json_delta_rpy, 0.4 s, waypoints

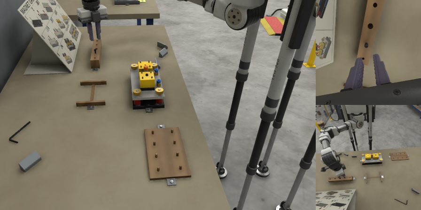R 810 -126 120, -1 0 -100, -90 -44 0, 20. Base. Camera 688 1062 608, -10 -81 -58, -99 11 2

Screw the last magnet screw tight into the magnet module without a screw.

{"arm": {"position": {"x": 7.1, "y": -10.1, "z": -17.9}, "rotation": {"roll": -0.4, "pitch": -0.3, "yaw": 2.3}}, "base": {"forward": 0.5, "left": 0.2, "turn_left": 0.0}}
